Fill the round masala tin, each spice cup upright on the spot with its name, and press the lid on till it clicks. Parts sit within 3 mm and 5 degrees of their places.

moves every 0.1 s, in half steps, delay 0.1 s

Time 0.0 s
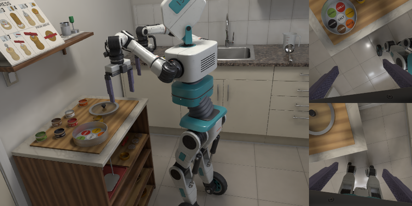C526 R474651675500600500562500579128e526595729 L449638551500600500562500579128e452584625

hold
B500500502
B500500506
B500500512
B500500518
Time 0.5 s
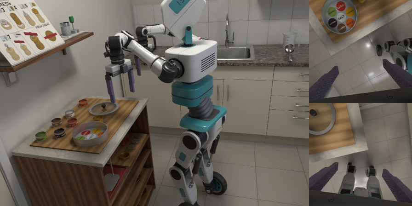C526 R473651675500600500561500579128e525595728 L450638550500600500561500579128e452584624

B500500524
B500500529
L502500499 B500500535
R499500498 B500500541
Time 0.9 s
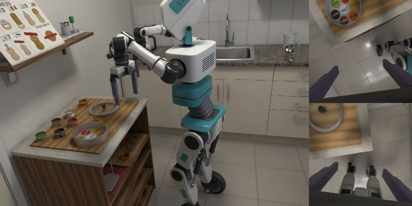C526 R470651668500600500554500584128e518595726 L457638542500600500554500584128e452584617

B500500546
B500500550
B500500555
B500500560
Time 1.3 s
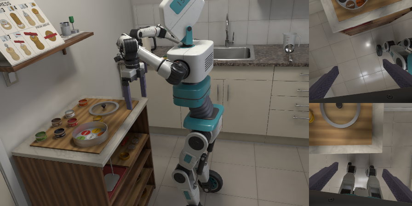C526 R465651655500600500541500591128e505595720 L471638528500600500541500591128e455584603

L500500497 B500500564
B500500567
B500500571
R502500499 B500500574
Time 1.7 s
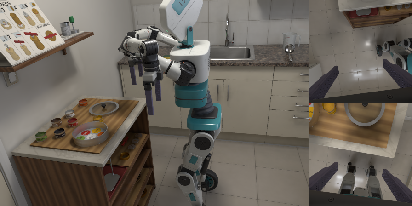C526 R461651634500600500520500598128e484595705 L496638512500600500520500598128e465583579

B500500576
B500500579
B500500581
B500500582
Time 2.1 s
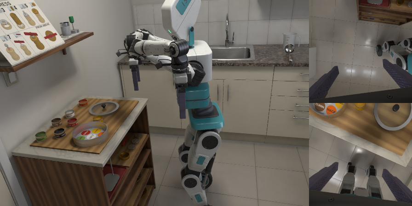C526 R463651614500600500499500600128e471595690 L522638502500600500498500600128e476583563

B500500583
L501500502 B500500584
B500500584
B500500583
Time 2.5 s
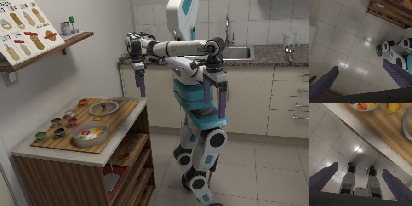C526 R470651591500600500473500596128e459595667 L556638498500600500473500596128e495583545

B500500582
B500500582
B500500581
B500500578
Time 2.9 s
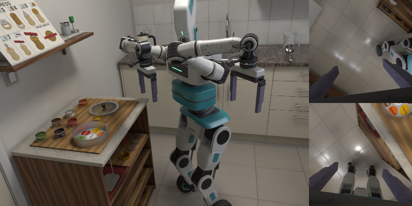C526 R482651571500600500449500586128e452595642 L589638503500600500449500586128e518583533

B500500575
L500500500 B500500573
B500500570
B500500567
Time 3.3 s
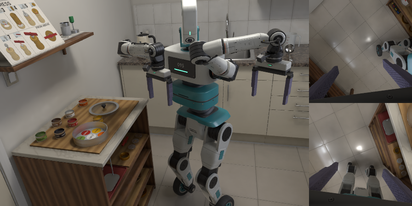C526 R498651556500600500431500572128e452595617 L617638514500600500431500572128e542583527

B500500563
B500500558
B500500554
B500500549
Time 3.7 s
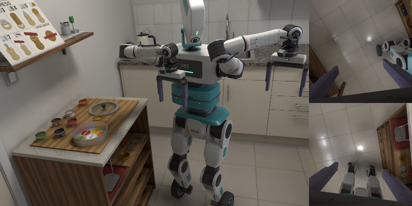C526 R513651546500600500419500558128e456595597 L638638528500600500419500558128e562583527

L499500498 B500500544
B500500539
R497500500 B500500534
B500500528
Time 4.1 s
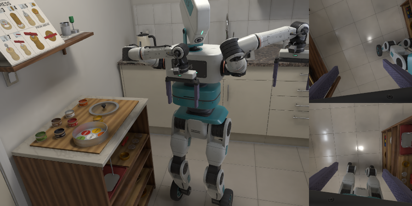C526 R524651541500600500412500547128e462595584 L651638540500600500412500547128e576584529

B500500523
B500500517
L499500498 B500500511
hold
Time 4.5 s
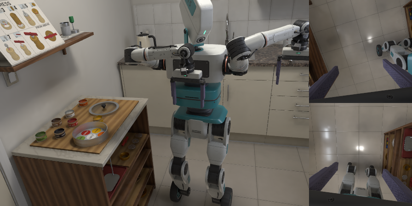C526 R530651539500600500409500541128e465595577 L656638546500600500409500541128e584584531

B505500497
B514500489
B526500480
R495502496 L496500495 B538499471
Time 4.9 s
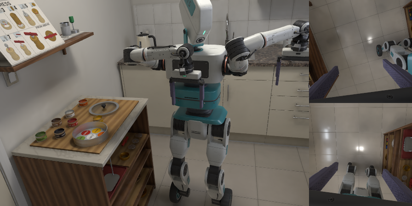C526 R527651537500600500409500543128e464595576 L653638541500600500410500543128e582584528

B548498464
L495500496 B555498459
B560498454
L499500498 B563497452
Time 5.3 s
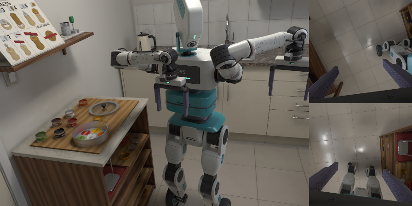C526 R505651521500600500415500553128e449595568 L632638510500600500415500553128e562584508

B563497451
B562497453
B558497455
B552498460
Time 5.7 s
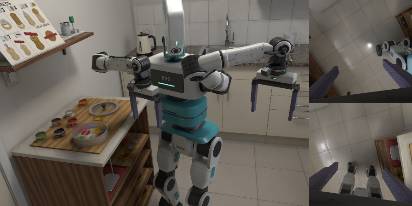C526 R477651505500600500424500565128e428595560 L600638475500600500424500565128e530584483

B544499466
B534499474
L504500502 B523499482
R504498502 L505500504 B511500491
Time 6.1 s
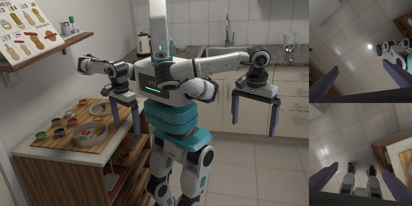C526 R456652496500600500430500572128e412595556 L576638455500600500430500572128e505584469

hold
hold
hold
hold
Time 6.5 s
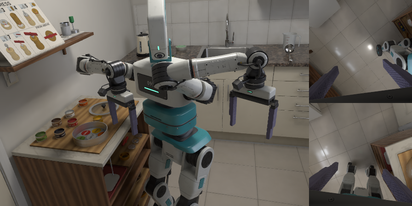C526 R456651496500600500431500572128e410595555 L575638454500600500431500572128e502584467

hold
hold
R498502504500500500460
R482510523500504500460
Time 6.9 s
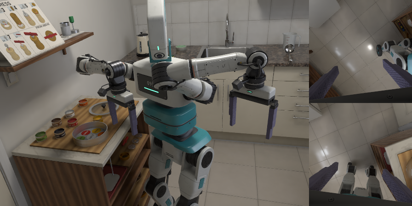C526 R455651496500600500431500572128e410595555 L575638454500600500431500572128e502584467

R463522545500508500460
R448530564500510500500
R439534575502510499460
R435536581502510499460
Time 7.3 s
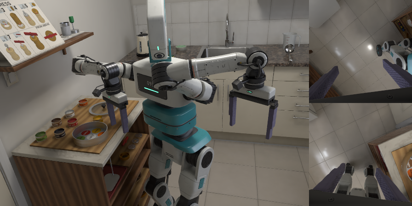C526 R446656507500600499435500576088e402598564 L575638454500600500431500572128e502584467

R434536582501508502460e449522593
R434532582501508502460e459520595
R434530582503510500460e465522601
R434530582502510499460
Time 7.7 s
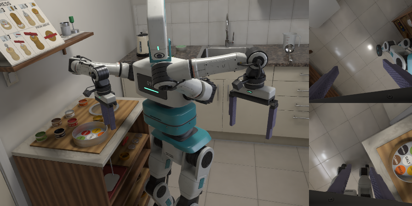C526 R432664525500600499441501581048e390603584 L575638454500600500431500572128e502584467

R434530582502510499460
R435528583503510500500
R433526584501510502500
R432526583501508502500
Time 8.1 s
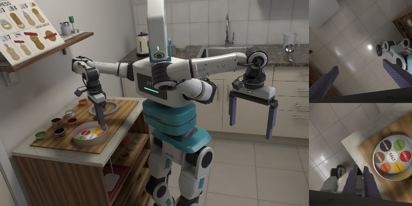C526 R417671543501600499447501585007e386610609 L575638454500600500431500572128e502584467

R432526583501508502500
R432522583501510502500
R433520584503510500500
R433520584503510500500
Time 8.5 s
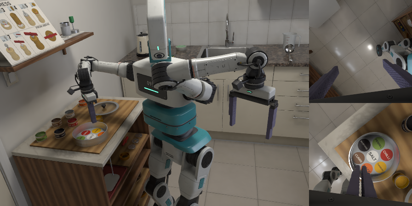C526 R402676562500600499453501588006e390618633 L575638454500600500431500572128e502584467

R430520584501510502500
R430520584501510502500
R432518583501510502500
R432516583501508502500
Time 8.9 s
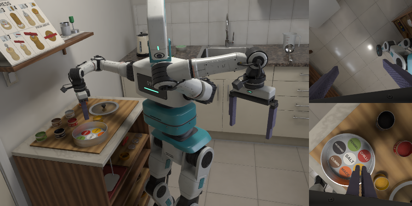C526 R387681581501600500460500592006e401623652 L575638454500600500431500572128e502584467

R430514584501508502500
R432514586500510500500
R432514586500510500500e530512527 Le500500500
R430514584501510502500
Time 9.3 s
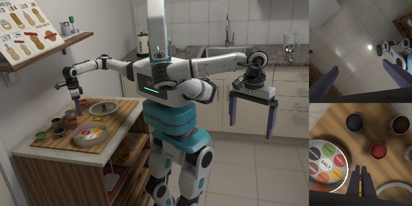C526 R372684600501600499467501594006e410625663 L575638454500600500431500572128e502584467

R430512584501510502500
R432510586503510500500
R430508584501510502500
R431508581501508502500
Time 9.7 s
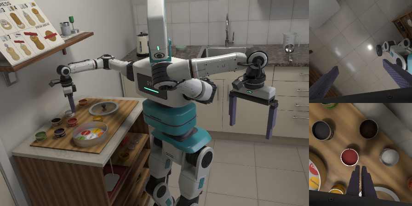C526 R357686619501600499474501597006e414626666 L575638454500600500431500572128e502584467

R434506579502508503500
R445504563
R459504545501502502500
R478502524
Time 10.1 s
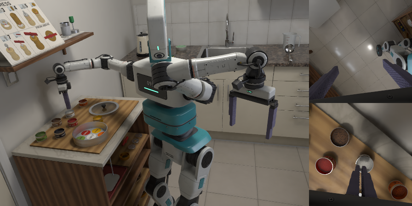C526 R344688635501600500478500598006e413626665 L575638454500600500431500572128e502584467

hold
hold
hold
R500520497
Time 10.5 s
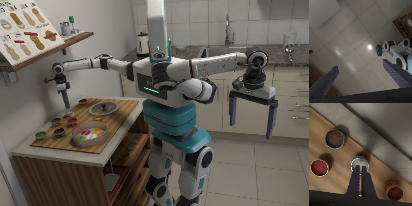C526 R342688637500600500478500598006e412625664 L575638454500600500431500572128e502584467

R502540496
R503544498
R502534499
R502522499
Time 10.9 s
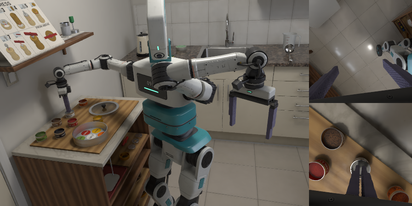C526 R342696636500600500479500598006e412625664 L575638454500600500431500572128e502584467

R499512498500500500521
hold
hold
hold
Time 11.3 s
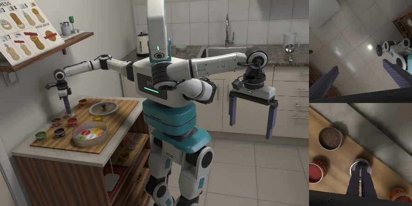C526 R342698636500600500479500598006e412625664 L575638454500600500431500572128e502584467

hold
hold
R502496499500500500506
R503474498
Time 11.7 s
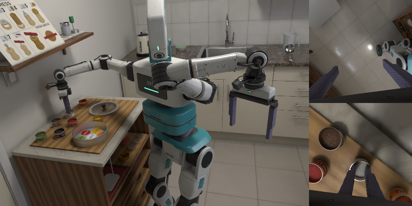C526 R342698636500600500479500598026e412625664 L575638454500600500431500572128e502584467

R506450491
R521436472e507506502
R537434450e508506504
R550452430500500500500e507502502
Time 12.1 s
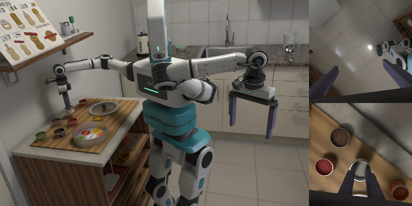C526 R347685630500600500478500598026e413626665 L575638454500600500431500572128e502584467

R559474419e503500500
R564490415e498502497
R564496412
R565500409
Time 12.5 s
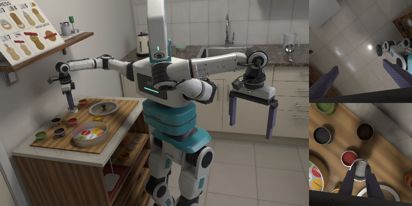C526 R359681614499600501478499598026e413626665 L575638454500600500431500572128e502584467

R565502409
R566502411
R566500411
R564500412
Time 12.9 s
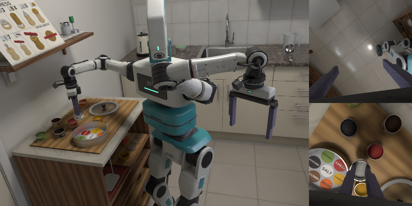C526 R373682594499600501479499598026e408625661 L575638454500600500431500572128e502584467

R564500412
R563502413
R559504419e460484440
R546514438
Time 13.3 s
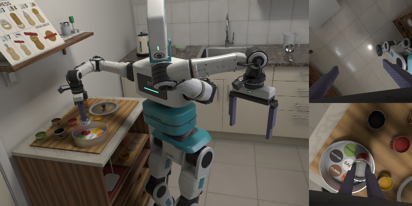C526 R387682575500600501478499598026e399623650 L575638454500600500431500572128e502584467

R531520457
R516516481
R504504495
R500500500
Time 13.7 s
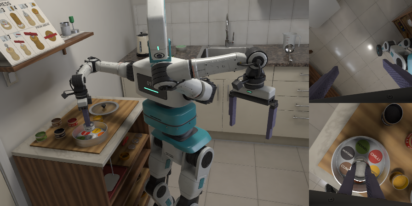C526 R393685567500600500478500598026e394621642 L575638454500600500431500572128e502584467

hold
R498502501
R498514501
R500528503
R500538503
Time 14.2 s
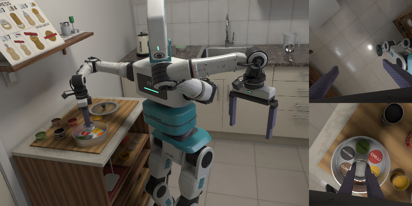C526 R393687567500600500478500598026e394622643 L575638454500600500431500572128e502584467

R500544500
R500540500
R500528500
R500514500
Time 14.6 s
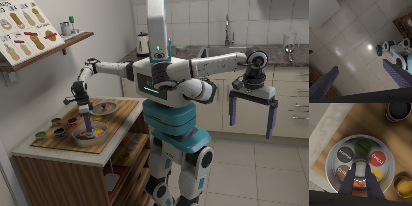C526 R393695568500600500478500598026e394624643 L575638454500600500431500572128e502584467

hold
hold
R500502500500500500490
R500502500500500500490
R500502500500500500490
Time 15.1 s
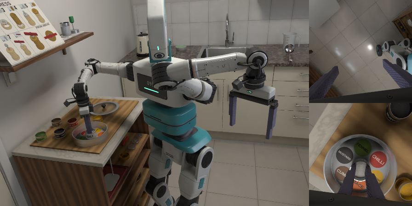C526 R393697568500600500478500598026e394624643 L575638454500600500431500572128e502584467

hold
R500500500500500500491
hold
hold
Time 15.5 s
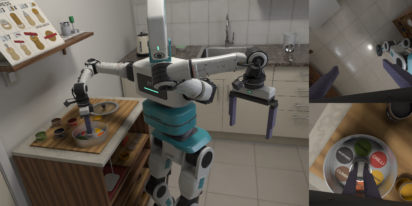C526 R393697568500600500478500598016e394624643 L575638454500600500431500572128e502584467

hold
hold
hold
R501470502
R500442510
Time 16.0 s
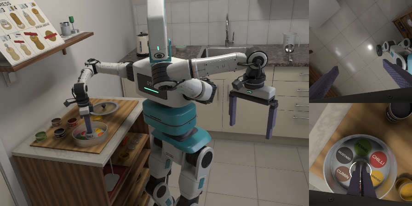C526 R393697568500600500478500598004e394624643 L575638454500600500431500572128e502584467

R502442543
R505460581
R508480604
R507494610
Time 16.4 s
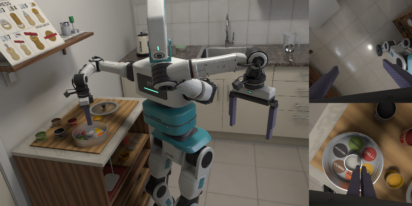C526 R393686577500600499479501598004e401624652 L575638454500600500431500572128e502584467

R507502607e594522580
R506508602e594526567
R506520578
R503528550
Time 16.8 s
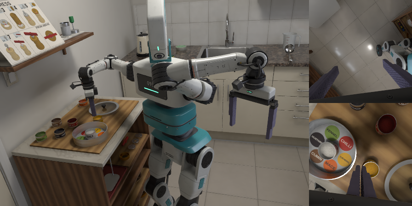C526 R395686601500600499478501598004e422628671 L575638454500600500431500572128e502584467

R501520524
hold
hold
hold
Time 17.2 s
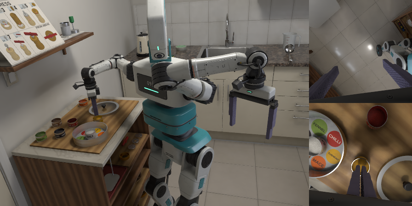C526 R395690607500600499478501598004e429629675 L575638454500600500431500572128e502584467

R500518500
R503534500
R503534500
R500526500
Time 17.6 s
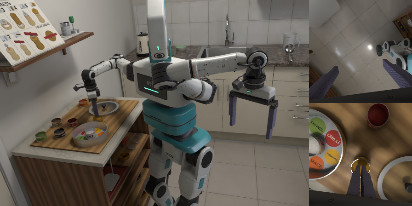C526 R395694607500600500478500598004e429629675 L575638454500600500431500572128e502584467

R500518500
R500510500500500500523
R500504500
hold
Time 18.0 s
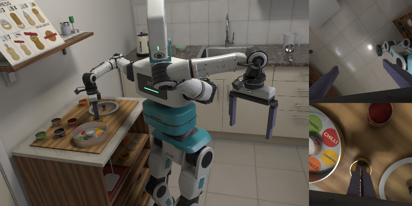C526 R395698608500600500478500598004e429628675 L575638454500600500431500572128e502584467

hold
hold
hold
R500496500500500500505
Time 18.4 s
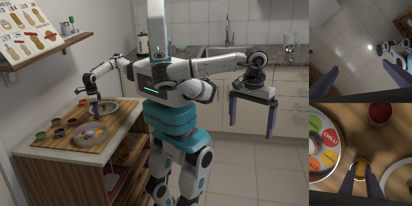C526 R395698607500600500478500598026e429628675 L575638454500600500431500572128e502584467

R499480498
R499460496
R502442486e483510490
R503434470
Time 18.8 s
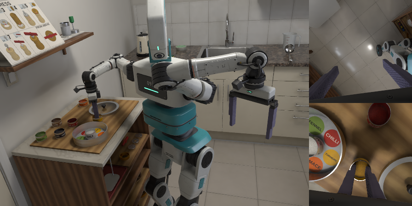C526 R395694607500600500478500598027e428628675 L575638454500600500431500572128e502584467

R504446445
R505466426
R505486419
R506502421
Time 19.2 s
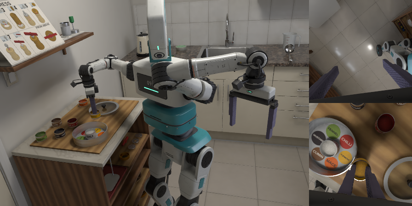C526 R396682596500600500478500598027e416627667 L575638454500600500431500572128e502584467

R506514441
R503520463
R501514484
R501504494
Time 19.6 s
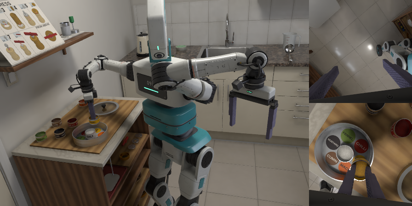C526 R397684583500600501479499598027e405624657 L575638454500600500431500572128e502584467

hold
hold
R500514503
R500530503
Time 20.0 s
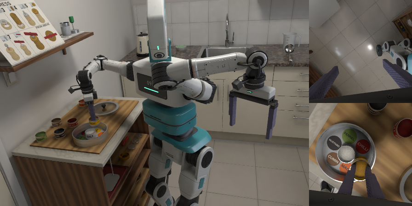C526 R397685582500600500478500598027e404624657 L575638454500600500431500572128e502584467

R501540502
R501544502
R500538500
R500528500
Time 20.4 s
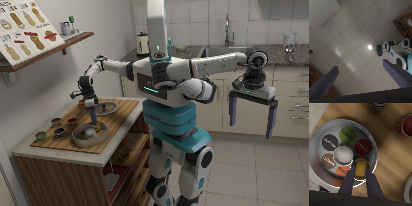C526 R397694583500600500478500598027e405625657 L575638454500600500431500572128e502584467

R500516500
hold
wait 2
R500500500500500500490
R500500500500500500490
